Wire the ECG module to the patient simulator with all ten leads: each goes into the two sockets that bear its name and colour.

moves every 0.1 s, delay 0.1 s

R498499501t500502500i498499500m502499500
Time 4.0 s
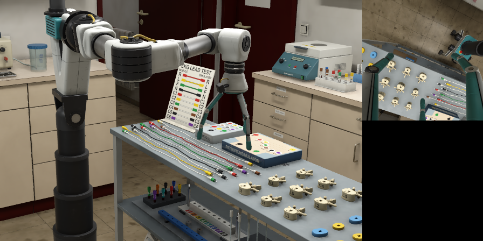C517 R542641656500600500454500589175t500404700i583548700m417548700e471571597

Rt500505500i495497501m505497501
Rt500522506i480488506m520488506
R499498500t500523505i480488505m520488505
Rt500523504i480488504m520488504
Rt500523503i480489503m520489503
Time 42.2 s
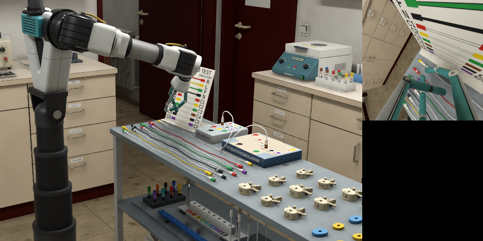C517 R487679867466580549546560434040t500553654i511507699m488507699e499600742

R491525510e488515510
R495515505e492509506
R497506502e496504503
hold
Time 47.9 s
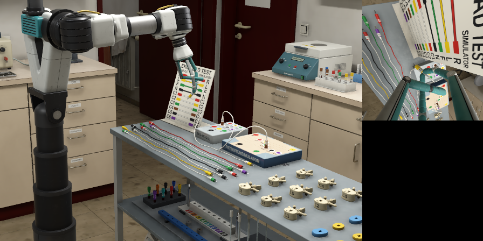C517 R521649843537593499592463488033t500553654i507504698m493504699e499563752

R563500490501479473500e515498476
R564502490501479473500
R563504491502479473500
R556511492502481476500
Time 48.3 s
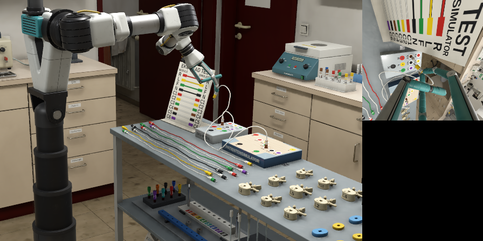C517 R546648841564576512576435510033t500553654i507504698m493504699e504564743

R544520493502484481500e513534476
R526530496501490488500
R511535498
R501538500
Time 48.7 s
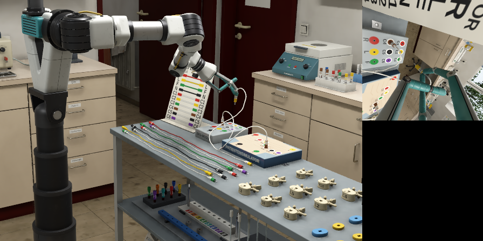C517 R562655839575562525558421520033t500553654i507504698m493504699e507575737

R498539501
R498536500e494535502
R498529500e494531501
R498519499
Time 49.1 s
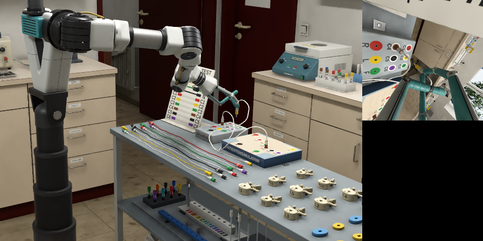C517 R562669839575561525557421520033t500553654i507504698m493504699e505586738

R498510499
R499503500
hold
hold
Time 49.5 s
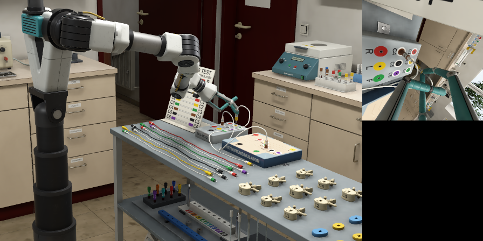C517 R562673839575561526557421520033t500553654i507504698m493504699e504588738

hold
R495501500499500496500
R492504500498500493500
R492506500
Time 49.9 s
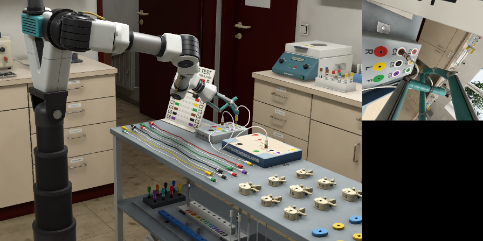C517 R561674839577558525554419521033t500553654i507504698m493504699e504590739

R496505500
R498504500
R499505500
R498504500
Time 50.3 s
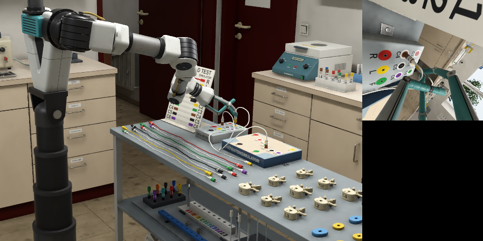C517 R561676839579556525552418522033t500553654i507504698m493504699e502592740

R498503500
R498502500
hold
hold
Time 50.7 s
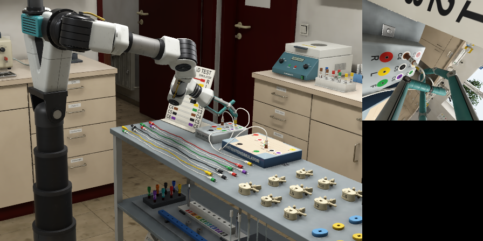C517 R560677839579556525552417522034t500553654i506505698m492505699e502592741

hold
R498503499
R497506499
R497510499
R496512499
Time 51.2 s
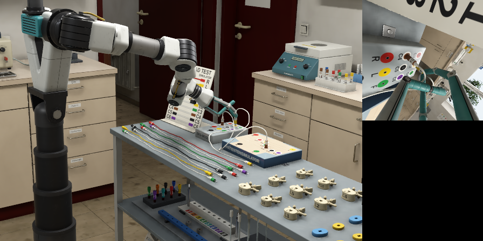C517 R560677839579556525552417521036t500553654i506507698m492507699e502593741

R496514499e496508505
R496514499e496507505
R496515499
R496515499
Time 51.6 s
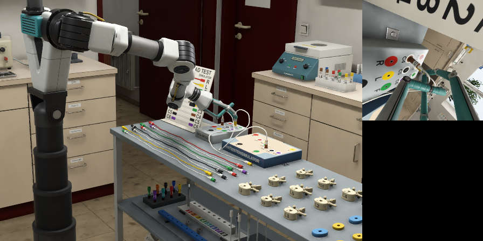C517 R560680839579555525551417521040t500553654i506511699m492511700e501595742

R497514498i491489496m510490496
R497511498m510489496
R497510498
R497508498
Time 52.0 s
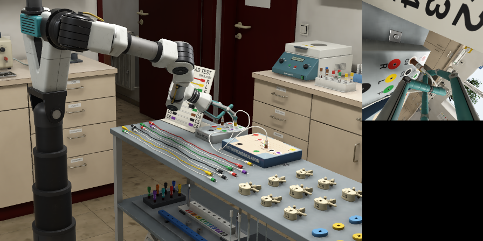C517 R559681839580555525551417521043t500553654i506513699m492514700e500596742

R499503499
R501498500
R503493501
R504490502
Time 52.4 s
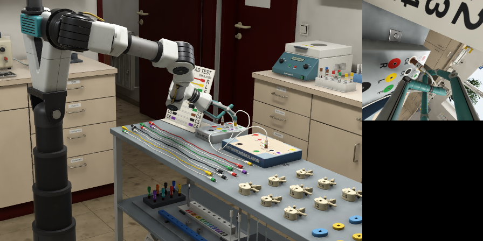C517 R559681839579555525551417521040t500553654i506511699m492511700e501595741

R502491501
Ri491497497m509498497
R499496500i492501498m510501497
hold
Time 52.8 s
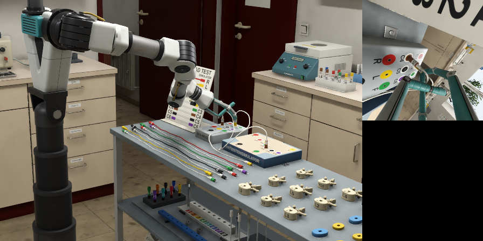C517 R560679839579557525552418522031t500553654i505503698m494503698e502594741

Rm510500497
Ri507504500m493504500
Ri507504499m493504499
Ri506504498m494503498
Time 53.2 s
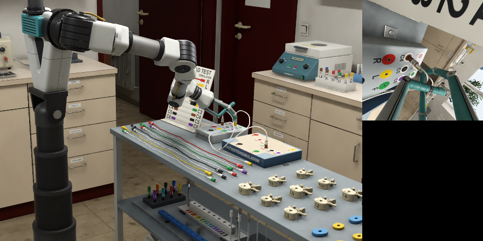C517 R561678839579557525552418522035t500553654i508505697m492505698e502594741

Ri504502500m496502500
Ri501500502m499500502
Ri499499503m500500503
hold
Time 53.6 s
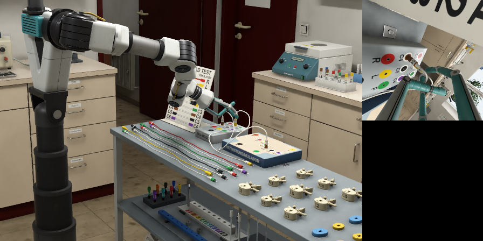C517 R561678839579556525552418522042t500553654i513508699m487507699e502594741

Rm502499500
hold
Rm501500500
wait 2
R495484499499499500500e505487497
R491468497499497502500e512475489
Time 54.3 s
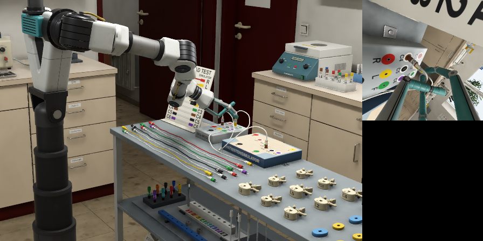C517 R560678839579557525552418522040t500553654i511507699m489507699e502593741

R487449493498494503500e519460478
R485442488496490505500e522454467
R488450480490484507500e521450461
R492466473485478508500e518453454
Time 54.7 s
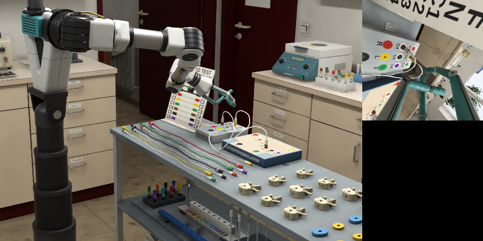C517 R556660836572562531553422532040t500553654i511507699m489507699e509577730

R497482467482475509500e515463453
R499492466482474509500e512475453
R501495467481473509500
R502495468481473509500e505480464
